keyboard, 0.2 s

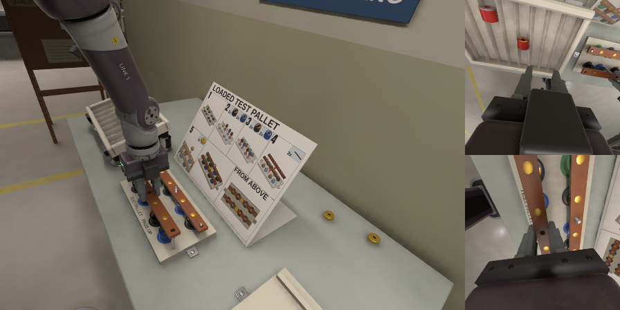R -162 435 424, 0 100 0, 80 0 60, 26. L -317 300 695, 1 100 0, 60 0 -80, 40. Base. Camera 514, 7 57 82, 99 -11 0

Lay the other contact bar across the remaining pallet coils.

R> f1 e1 x26
